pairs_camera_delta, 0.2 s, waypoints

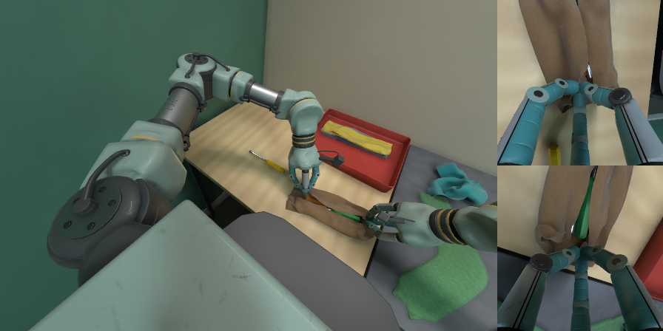R 339 153 452, -16 27 95, 63 -71 31, 0, tips 0 -8 148, 6 4 147, -5 5 148. L 175 73 520, 16 88 45, -17 47 -87, 0, tips 0 6 146, 9 -5 145, -4 -3 146. Base. Camera 483, 0 -64 -77

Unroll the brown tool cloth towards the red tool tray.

R: position x=+3 y=-5 z=-5 grip=+10 thumb thumb_x=+0 thumb_y=+17 thumb_z=-9 index index_x=-19 index_y=-11 index_z=-12 middle middle_x=+19 middle_y=-13 middle_z=-14 | L: position x=+2 y=-8 z=-3 grip=+2 thumb thumb_x=+0 thumb_y=-13 thumb_z=-7 index index_x=-15 index_y=+9 index_z=-10 middle middle_x=+17 middle_y=+10 middle_z=-12 | base forward=+0 left=+0 turn_left=+0.0
